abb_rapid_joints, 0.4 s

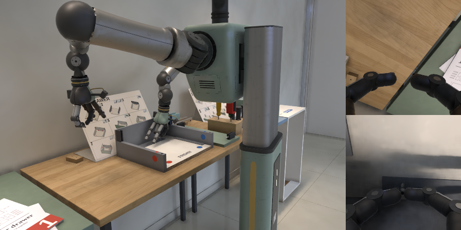R joints 94 36 -126 116 -53 -19 75, 455 -166 32, 16 5 -99, 1 100 5, 3, tips 0 -12 129, 23 97 134, 0 9 131, -23 101 130. L joints 129 66 -126 122 -82 13 67, 431 360 240, 1 -1 -100, -27 96 -1, 16, tips 0 18 129, 23 -103 129, 0 -16 130, -23 -103 129. Torso joints 754. Base. Camera -362 1074 521, 49 -84 -24, -86 -50 -4
T_ROB_R: MoveAbsJ [94.0,35.8,-126.0,115.8,-52.6,-19.1,75.0], vmax, fine, tool0;
T_ROB_R: g_MoveTo 2.7;
T_ROB_R: Set_thumb [0.0,-11.8,129.0];
T_ROB_R: Set_index [23.0,97.2,133.6];
T_ROB_R: Set_middle [0.0,8.6,130.6];
T_ROB_R: Set_ring [-23.0,101.3,130.2];
T_ROB_L: MoveAbsJ [129.4,66.4,-126.3,121.8,-82.0,12.5,67.2], vmax, fine, tool0;
T_ROB_L: g_MoveTo 16.3;
T_ROB_L: Set_thumb [0.0,17.8,128.8];
T_ROB_L: Set_index [23.0,-102.8,129.1];
T_ROB_L: Set_middle [0.0,-16.2,130.3];
T_ROB_L: Set_ring [-23.0,-102.6,129.2];
Set_torso [754.4];
Set_base [0.0,0.0,0.0];

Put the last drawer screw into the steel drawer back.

T_ROB_R: MoveAbsJ [93.5,35.6,-126.1,115.4,-52.3,-19.4,74.8], vmax, fine, tool0;
T_ROB_R: g_MoveTo 0.0;
T_ROB_R: Set_thumb [0.0,-7.0,126.3];
T_ROB_R: Set_index [23.0,96.7,133.9];
T_ROB_R: Set_middle [0.0,1.1,126.6];
T_ROB_R: Set_ring [-23.0,101.6,130.0];
T_ROB_L: g_MoveTo 16.8;
T_ROB_L: Set_thumb [0.0,18.5,128.9];
T_ROB_L: Set_index [23.0,-102.8,129.3];
T_ROB_L: Set_middle [0.0,-16.3,130.2];
T_ROB_L: Set_ring [-23.0,-103.1,128.7];
